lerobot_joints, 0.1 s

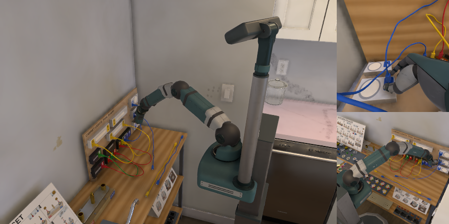R joints 24 63 65 15 -158, 764 -347 997, 75 -59 -29, -8 36 -93, 18, tips 15 22 125, 15 68 125, 6 43 74. Torso joints 752. Camera -151 1131 1940, 36 -81 -47, -91 -41 0
{"j1.pos": 24.3, "j2.pos": 63.1, "j3.pos": 64.8, "j4.pos": 14.7, "j5.pos": -158.1, "grip.pos": 19, "thumb_x.pos": 15.4, "thumb_y.pos": 22.3, "thumb_z.pos": 124.8, "index_x.pos": 15.4, "index_y.pos": 68.3, "index_z.pos": 125.5, "middle_x.pos": 6.1, "middle_y.pos": 43.1, "middle_z.pos": 74.1, "t1.pos": 752.0}

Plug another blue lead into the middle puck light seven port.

{"j1.pos": 24.3, "j2.pos": 60.6, "j3.pos": 69.2, "j4.pos": 12.9, "j5.pos": -158.2, "grip.pos": 18, "thumb_x.pos": 12.4, "thumb_y.pos": 23.8, "thumb_z.pos": 124.6, "index_x.pos": 14.9, "index_y.pos": 68.6, "index_z.pos": 125.2, "middle_x.pos": 6.0, "middle_y.pos": 43.3, "middle_z.pos": 74.4, "t1.pos": 752.0}
